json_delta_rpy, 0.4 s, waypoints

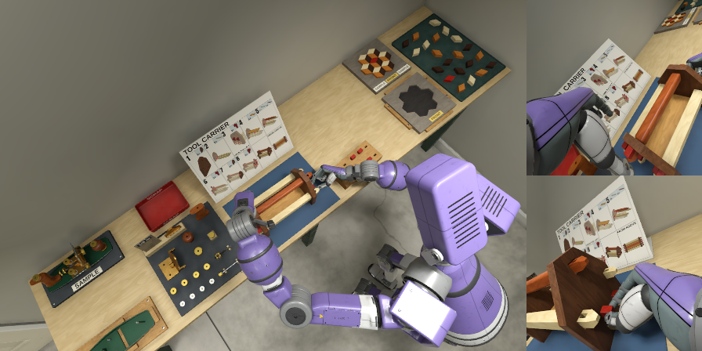R 535 -43 55, 22 87 -44, 96 -27 -5, 1, tips 16 35 124, 16 57 125, 7 45 63, -10 43 56. L 633 216 243, 0 0 -100, -71 70 0, 60, tips 15 4 124, 15 -98 125, 6 -43 74, -10 -40 66. Base. Camera 342 384 1349, 28 -24 -93, -79 -61 -8

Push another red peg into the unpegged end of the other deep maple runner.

{"right": {"position": {"x": 0.8, "y": 3.3, "z": -3.2}, "rotation": {"roll": -5.5, "pitch": 1.4, "yaw": -1.1}, "grip": 0.00, "thumb": {"thumb_x": 3.8, "thumb_y": 30.7, "thumb_z": -14.5}, "index": {"index_x": 5.9, "index_y": -30.8, "index_z": -16.8}, "middle": {"middle_x": 0.0, "middle_y": 0.0, "middle_z": -0.2}, "ring": {"ring_x": 0.0, "ring_y": 0.1, "ring_z": 0.0}}, "left": {"position": {"x": -0.2, "y": 0.2, "z": 0.0}, "thumb": {"thumb_x": 0.5, "thumb_y": 0.0, "thumb_z": -0.2}, "middle": {"middle_x": 0.0, "middle_y": 0.0, "middle_z": 0.1}, "ring": {"ring_x": 0.0, "ring_y": 0.0, "ring_z": 0.1}}}
